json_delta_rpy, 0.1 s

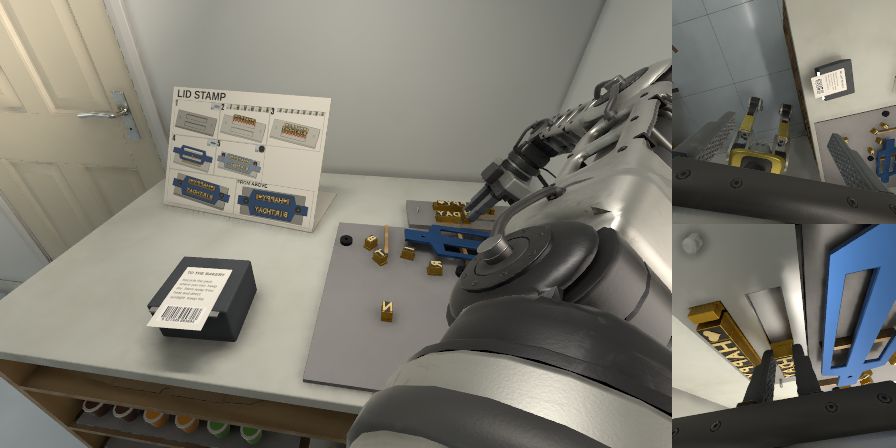R 173 -723 903, 44 24 -87, -48 88 -1, 21. L 402 -42 1276, 0 0 -100, 0 -100 0, 110. Base. Head -55 35. Camera 91 -72 1279, 47 -67 -58, -82 -58 0

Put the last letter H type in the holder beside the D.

{"right": {"position": {"x": 1.7, "y": -1.0, "z": -1.3}, "grip": 0.11}}
